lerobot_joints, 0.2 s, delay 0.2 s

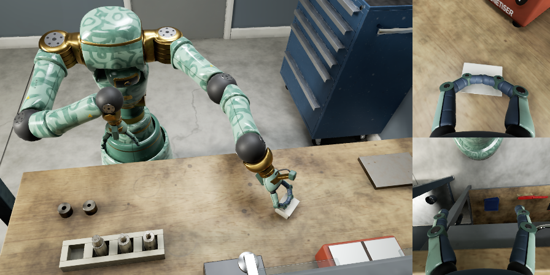R joints 83 16 -64 110 81 -115 -2, 358 6 869, 0 0 -100, 0 100 0, 83, tips 0 -50 96, 0 49 97. L joints 98 36 -72 40 -141 69 -37, 634 413 922, 51 53 -68, 72 -69 0, 0, tips 0 5 84, 0 -1 85. Torso joints 241. Camera 987 134 1585, -66 13 -74, 15 99 4
{"right_j1.pos": 82.8, "right_j2.pos": 16.4, "right_j3.pos": -63.6, "right_j4.pos": 109.9, "right_j5.pos": 81.4, "right_j6.pos": -115.3, "right_j7.pos": -2.1, "right_grip.pos": 100, "right_thumb_x.pos": 0.0, "right_thumb_y.pos": -49.5, "right_thumb_z.pos": 96.4, "right_index_x.pos": 0.0, "right_index_y.pos": 49.0, "right_index_z.pos": 96.9, "left_j1.pos": 97.5, "left_j2.pos": 35.7, "left_j3.pos": -71.9, "left_j4.pos": 39.5, "left_j5.pos": -140.5, "left_j6.pos": 68.7, "left_j7.pos": -37.3, "left_grip.pos": 0, "left_thumb_x.pos": 0.0, "left_thumb_y.pos": 4.8, "left_thumb_z.pos": 84.2, "left_index_x.pos": 0.0, "left_index_y.pos": -1.5, "left_index_z.pos": 84.7, "t1.pos": 240.5}

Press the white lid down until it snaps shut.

{"right_j1.pos": 82.7, "right_j2.pos": 16.4, "right_j3.pos": -63.6, "right_j4.pos": 110.1, "right_j5.pos": 81.4, "right_j6.pos": -115.3, "right_j7.pos": -2.0, "right_grip.pos": 100, "right_thumb_x.pos": 0.0, "right_thumb_y.pos": -49.5, "right_thumb_z.pos": 96.5, "right_index_x.pos": 0.0, "right_index_y.pos": 49.0, "right_index_z.pos": 96.9, "left_j1.pos": 98.2, "left_j2.pos": 35.7, "left_j3.pos": -71.8, "left_j4.pos": 39.4, "left_j5.pos": -140.4, "left_j6.pos": 69.1, "left_j7.pos": -37.7, "left_grip.pos": 0, "left_thumb_x.pos": 0.0, "left_thumb_y.pos": -3.6, "left_thumb_z.pos": 77.7, "left_index_x.pos": 0.0, "left_index_y.pos": 11.7, "left_index_z.pos": 74.5, "t1.pos": 240.8}
